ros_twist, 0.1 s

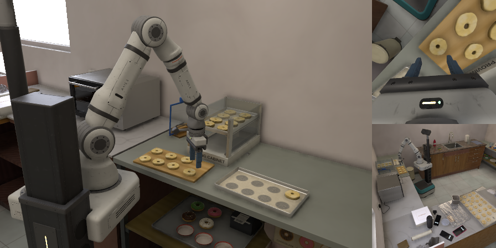R 394 -250 75, -1 0 -100, 78 63 0, 65. Base. Camera -822 -640 719, 88 31 -35, 34 -94 2

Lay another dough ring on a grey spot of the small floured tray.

twist: {linear: {x: 0.000, y: 0.042, z: -0.064}, angular: {x: 0.00, y: 0.00, z: 0.00}}
gripper: {position: 0.065}
cmd_vel: {linear: {x: 0.000, y: 0.000}, angular: {z: 0.00}}
